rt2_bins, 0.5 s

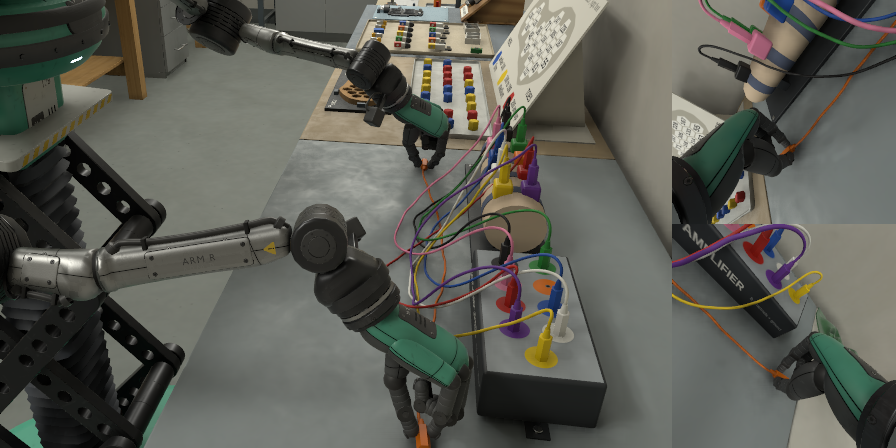R 582 -339 17, 2 -21 -98, 100 2 2, 0, tips 15 35 125, 17 56 126, 6 44 68, -10 41 61, -21 40 55. L 568 303 16, 0 33 -94, -100 0 0, 0, tips 15 -36 124, 16 -59 126, 7 -44 68, -10 -41 61, -21 -40 55. Base. Camera 555 -814 508, -12 86 -49, 99 14 1

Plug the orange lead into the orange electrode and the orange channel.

0 42 131 128 128 128 131 255 128 128 128 127 128 128 128 128 128 128 129 127 128 128 127 47 126 128 130 127 123 255 128 128 128 128 128 128 128 128 128 128 128 128 128 128 128 128 128 128
